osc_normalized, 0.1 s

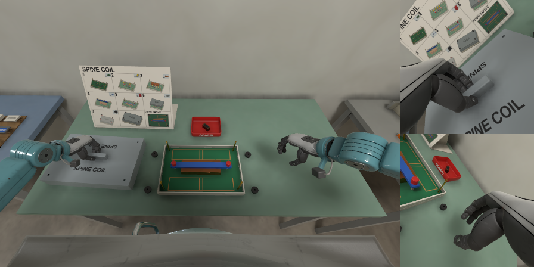R 376 -308 163, 0 0 -100, 94 34 0, 36, tips 15 21 124, 24 72 125, 6 72 126. L 424 435 86, 0 0 -100, -100 6 0, 12, tips 15 -33 124, 23 -60 126, 6 -61 125. Base. Head 0 53. Camera 102 1 667, 60 0 -80, 0 -100 0

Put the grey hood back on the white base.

[0.000, 0.000, 0.000, 0.000, 0.000, 0.000, 0.25, 0.000, 0.000, 0.000, 0.000, 0.000, 0.000, 0.000, 0.000, 0.000, -0.003, -0.062, 0.086, 0.000, 0.000, 0.000, 0.99, 0.000, 0.000, 0.000, 0.000, 0.000, 0.000, 0.000, 0.000, 0.000, 0.000, 0.000, 0.000, 0.000, 0.000]
